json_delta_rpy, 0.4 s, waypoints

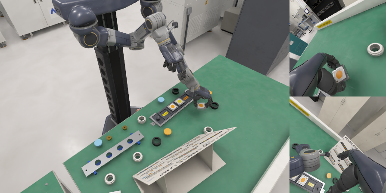R 441 19 342, 0 0 -100, 100 0 0, 96, tips 15 -12 123, 23 106 124, 6 106 125, -10 41 66, -21 39 59. L 548 173 63, 0 0 -100, -71 -70 0, 45, tips 15 -18 124, 24 -78 125, 6 -78 125, -10 -42 56, -22 -42 51. Base. Camera 891 -544 906, -53 45 -72, 67 75 -3

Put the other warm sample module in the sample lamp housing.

{"right": {"position": {"x": 26.4, "y": -84.2, "z": -44.8}, "rotation": {"roll": -0.1, "pitch": 0.0, "yaw": 0.0}, "thumb": {"thumb_x": -0.1, "thumb_y": 0.3, "thumb_z": 0.1}, "index": {"index_x": -0.6, "index_y": 0.1, "index_z": 0.0}, "middle": {"middle_x": -0.7, "middle_y": 0.0, "middle_z": 0.0}, "ring": {"ring_x": 0.0, "ring_y": 0.2, "ring_z": 0.0}, "little": {"little_x": 1.0, "little_y": -0.4, "little_z": 0.6}}, "left": {"position": {"x": -53.3, "y": 11.5, "z": 4.7}, "rotation": {"roll": -0.3, "pitch": 0.1, "yaw": -17.3}, "grip": 0.31, "thumb": {"thumb_x": 1.8, "thumb_y": -21.6, "thumb_z": -5.0}, "index": {"index_x": -1.0, "index_y": 11.4, "index_z": -1.9}, "middle": {"middle_x": 0.3, "middle_y": 10.3, "middle_z": -3.1}, "ring": {"ring_x": -0.6, "ring_y": -0.4, "ring_z": -0.3}, "little": {"little_x": 0.3, "little_y": -0.1, "little_z": -0.2}}, "base": {"forward": 0.1, "left": 0.0, "turn_left": 0.0}}
